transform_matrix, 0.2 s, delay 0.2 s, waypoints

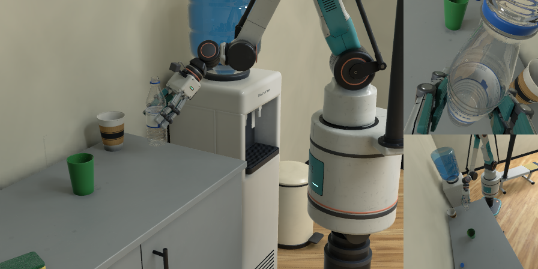R 634 -52 135, 71 26 -65, 38 -92 5, 56. Camera 825 1665 745, -17 -91 -36, -98 20 -3
matrix: 0.589 0.382 0.712 0.634 0.288 -0.923 0.257 -0.052 0.755 0.054 -0.653 0.135; gripper: 0.056

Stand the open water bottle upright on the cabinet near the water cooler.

matrix: 0.589 0.407 0.698 0.617 0.260 -0.914 0.313 -0.063 0.765 -0.003 -0.644 0.090; gripper: 0.051
